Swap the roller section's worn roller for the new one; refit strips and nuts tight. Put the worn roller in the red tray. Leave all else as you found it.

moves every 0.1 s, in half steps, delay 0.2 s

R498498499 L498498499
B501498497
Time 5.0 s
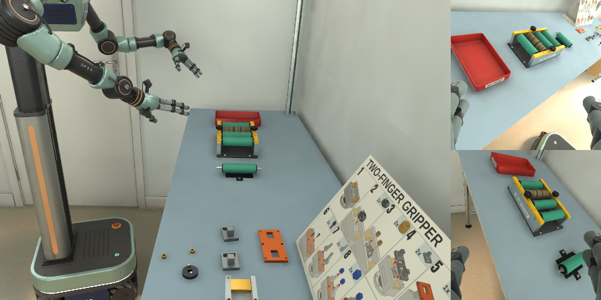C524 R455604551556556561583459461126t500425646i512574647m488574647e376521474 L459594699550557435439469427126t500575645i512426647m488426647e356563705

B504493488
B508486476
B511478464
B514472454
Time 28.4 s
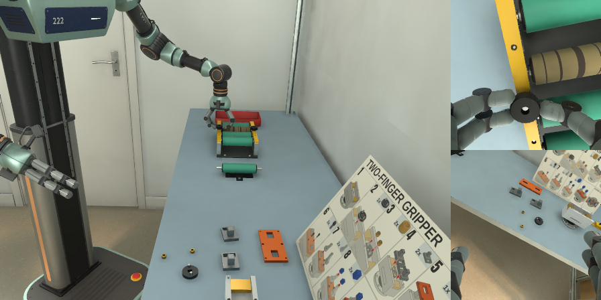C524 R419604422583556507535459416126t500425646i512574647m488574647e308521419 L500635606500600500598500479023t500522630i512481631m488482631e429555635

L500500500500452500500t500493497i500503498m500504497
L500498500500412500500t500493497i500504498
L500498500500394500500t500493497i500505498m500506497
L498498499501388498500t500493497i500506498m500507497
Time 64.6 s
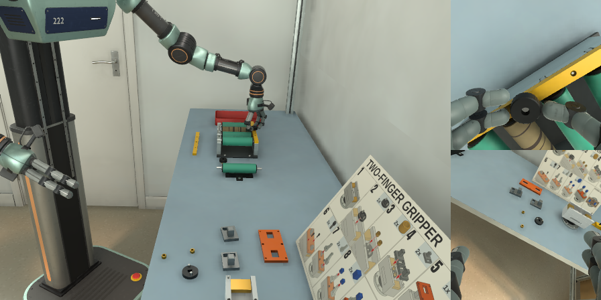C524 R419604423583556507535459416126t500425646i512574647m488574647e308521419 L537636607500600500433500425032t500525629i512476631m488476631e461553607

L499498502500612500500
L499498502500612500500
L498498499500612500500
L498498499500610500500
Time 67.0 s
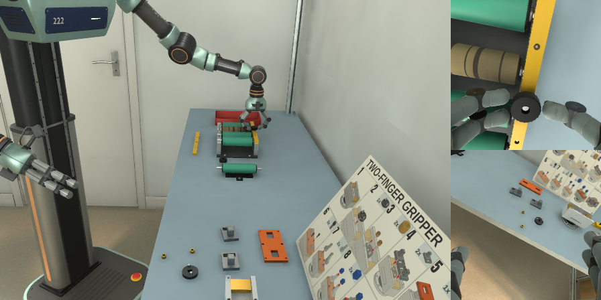C524 R419604423583556507535459416126t500425646i512574647m488574647e308521419 L537635607500600500599500515032t500525629i512476631m488476631e461553607

L498498499500496500500t500502500i500505500m500505500
L498498501500496500500i500505500m500505500
L498498501500488500500t500501499i500500499m500501499
L499498502500450500500t500497498i500502498m500502498
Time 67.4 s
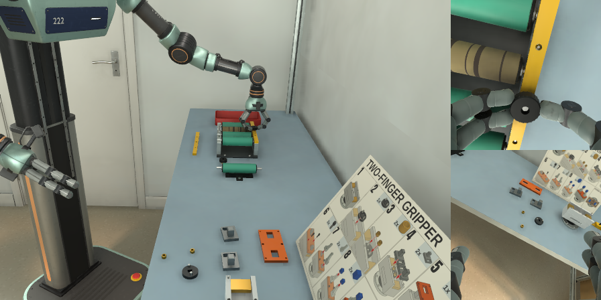C524 R419604423583556507535459416126t500425646i512574647m488574647e308521419 L537636607500600500598500518024t500522630i512481631m488481631e461553607

L500498500500410500500t500493497i500504497m500504497
L500498500500392500500t500492497i500505498m500506497
L498498499500392500500i500505498
L498498499500390500500t500493497i500506498m500507497
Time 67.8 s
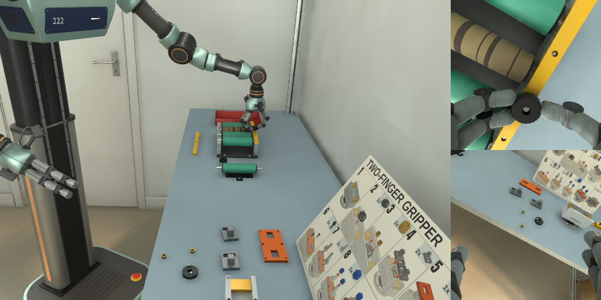C524 R419604423583556507535459416126t500425646i512574647m488574647e308521419 L537636607500600500585500553023t500522629i512482630m488482630e461553607

L498498501500388500500
L498496501500388500500i500506498
L498498501500392500500
L498498499500390500500
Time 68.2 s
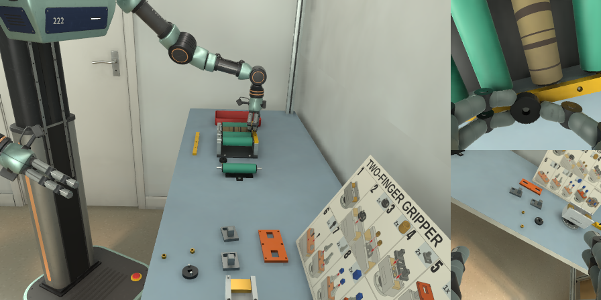C524 R419604423583556507535459416126t500425646i512574647m488574647e308521419 L537636607500600500519500598021t500521629i512483630m488483630e461553607

L498498499500388500500
L498498499498388499500
L498498499498388499500
L498498501500388500500
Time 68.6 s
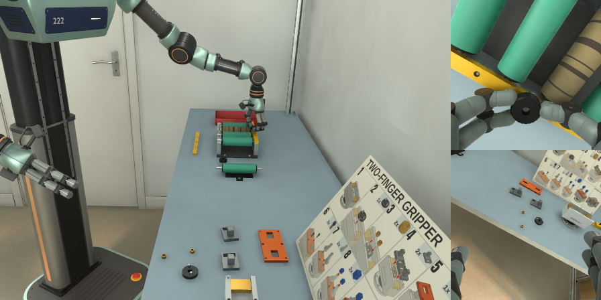C524 R419604423583556507535459416126t500425646i512574647m488574647e308521419 L537636607500600500441500581021t500521629i512483630m488483630e461553607

L498498501500388500500
L498498499500390500500
L498498499500390500500
L498498499500390500500
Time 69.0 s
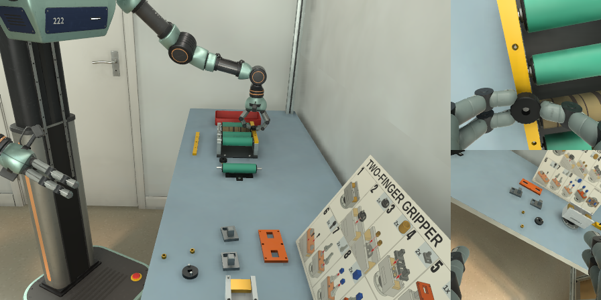C524 R419604423583556507535459416126t500425646i512574647m488574647e308521419 L537636607500600500401500511021t500521629i512483630m488483630e461553607

L498496499500388500500
L498496499500390500500
L498498501500388500500
L498498501500388500500
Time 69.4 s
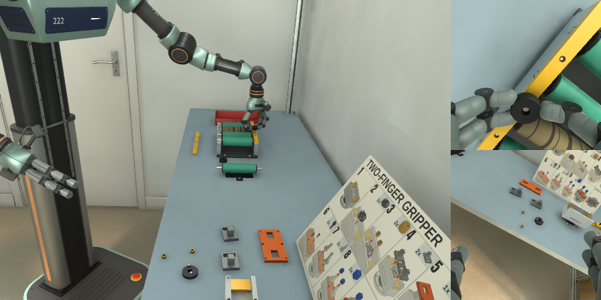C524 R419604423583556507535459416126t500425646i512574647m488574647e308521419 L537636607500600500425500434021t500521629i512483630m488483630e461553607

L498498499500388500500
L498498499500388500500
L498498499500388500500
L498496499500390500500
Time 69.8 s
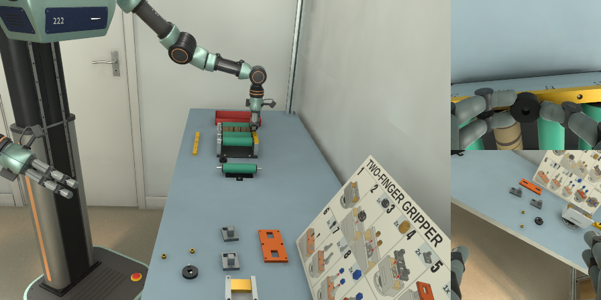C524 R419604422583556507535459416126t500425646i512574647m488574647e308521419 L537636607500600500498500400021t500521629i512483630m488483630e461553607

L498496499500390500500
L498498501500390500500
L498498501500396500500
L498498499500434500500
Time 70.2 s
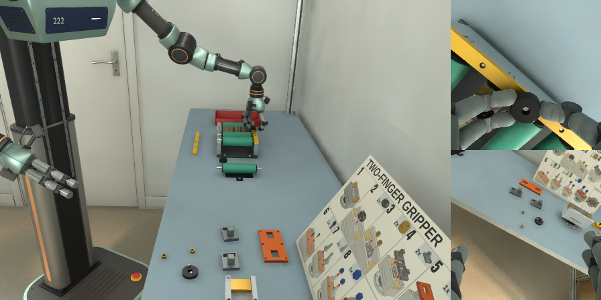C524 R419604423583556507535459416126t500425646i512574647m488574647e308521419 L537635607500600500572500431021t500521629i512483630m488483630e461553607

hold
L498498499500496500500
hold
hold
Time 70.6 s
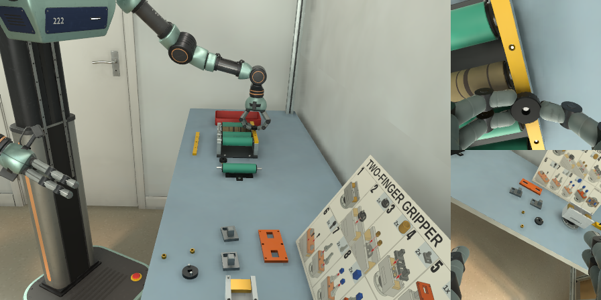C524 R419604423583556507535459416126t500425646i512574647m488574647e308521419 L537635607500600500597500474021t500521629i512483630m488483630e461553607

L498498501501504498500t500494498i500504499m500505499
Lt500498499i500502499m500502499
L498498501500504500500t500501500i500499500m500499500
L498498501500514500500t500502500i500498500m500498500
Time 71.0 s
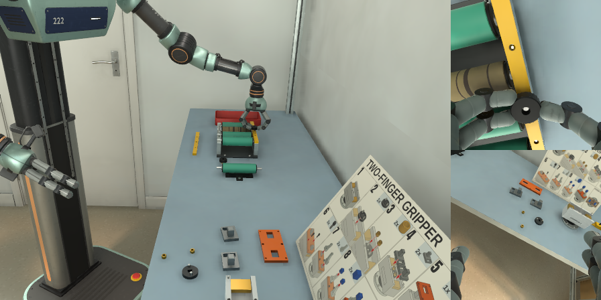C524 R419604423583556507535459416126t500425646i512574647m488574647e308521419 L537635607500600500596500473021t500521629i512483630m488483630e461553607

L500498500500550500500t500503500i500497500m500497500
L499498502500588500500t500504500i500496500m500496500
L498498501500606500500t500502500
L498498501500612500500i500497500m500497500
